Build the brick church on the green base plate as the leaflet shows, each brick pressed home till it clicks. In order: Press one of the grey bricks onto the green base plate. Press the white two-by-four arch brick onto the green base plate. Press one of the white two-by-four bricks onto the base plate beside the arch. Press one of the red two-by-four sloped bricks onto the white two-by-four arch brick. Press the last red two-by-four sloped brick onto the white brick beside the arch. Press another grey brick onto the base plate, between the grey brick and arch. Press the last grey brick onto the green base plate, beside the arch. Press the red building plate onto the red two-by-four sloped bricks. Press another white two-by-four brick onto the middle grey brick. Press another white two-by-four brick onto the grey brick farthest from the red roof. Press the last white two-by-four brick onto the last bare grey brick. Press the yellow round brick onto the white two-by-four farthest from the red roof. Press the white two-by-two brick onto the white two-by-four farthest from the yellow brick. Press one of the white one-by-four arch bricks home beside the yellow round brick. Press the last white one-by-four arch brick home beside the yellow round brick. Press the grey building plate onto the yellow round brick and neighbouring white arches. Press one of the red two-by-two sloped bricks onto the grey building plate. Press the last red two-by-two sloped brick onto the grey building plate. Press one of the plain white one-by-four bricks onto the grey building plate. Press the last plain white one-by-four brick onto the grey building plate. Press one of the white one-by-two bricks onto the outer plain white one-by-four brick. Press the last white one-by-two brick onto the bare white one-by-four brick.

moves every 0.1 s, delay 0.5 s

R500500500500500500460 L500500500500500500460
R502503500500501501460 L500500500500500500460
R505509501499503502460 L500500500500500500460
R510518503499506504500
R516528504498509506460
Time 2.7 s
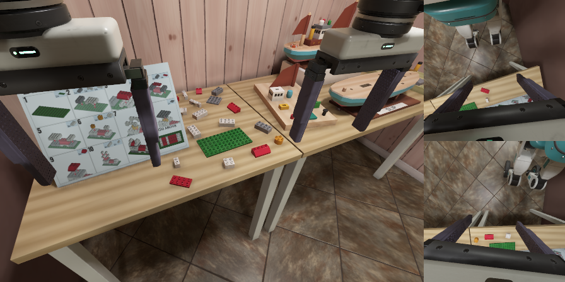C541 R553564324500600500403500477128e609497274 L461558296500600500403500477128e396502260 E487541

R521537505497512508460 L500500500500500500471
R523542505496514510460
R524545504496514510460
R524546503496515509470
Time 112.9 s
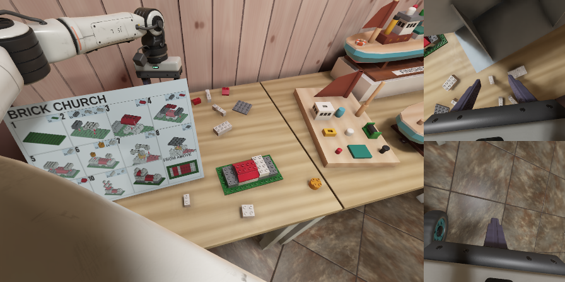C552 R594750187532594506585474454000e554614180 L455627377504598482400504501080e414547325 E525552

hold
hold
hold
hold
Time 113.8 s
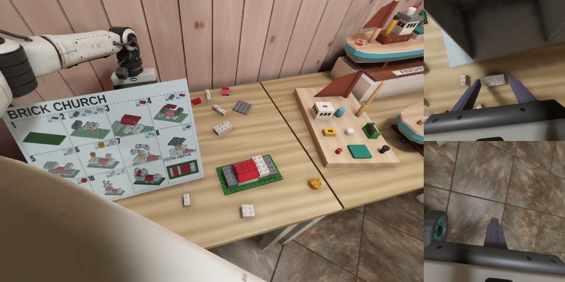C552 R594750187532594506585474454000e554614180 L439636377504598480402500480080e411550323 E525552

L500517500
L501514500
L500509500500500500460
L500505500500500500460
L500503500500500500460
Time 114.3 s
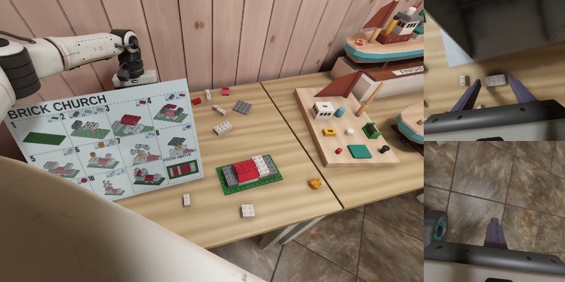C552 R594750187532594506585474454000e554614180 L439639377504598480402500480080e412552323 E525552

L500501500500500500460
L500501500500500500490
L500501500500500500490
L500501500500500500490
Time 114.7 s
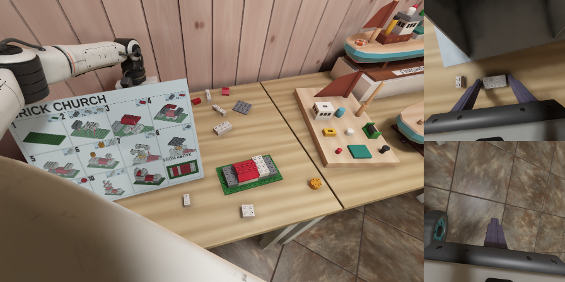C552 R594750187532594506585474454000e554614180 L439644377504598479402500480065e414554323 E525552

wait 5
L500495500
L500488500
L503476501501498500500
L509466502501497500500
L521463504501492500500
L533465507502487501500
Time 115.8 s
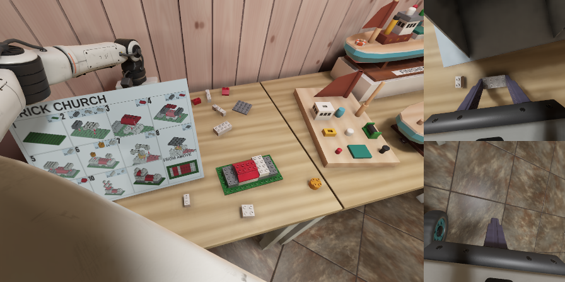C552 R594750187532594506585474454000e554614180 L439643377504598479402500480062e414553323 E525552

L541470508502485501500e515485507
L545474508502484500500
L546476508503483499500
L547477506503482499500
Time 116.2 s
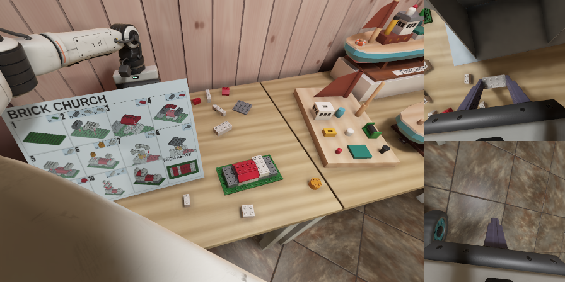C552 R595750187532594506585474454000e554614180 L444630378506598481404501473062e411548323 E525552

L547479502502482499500
L547480498502483498500
L546483494502483498500
L546485491501482498500
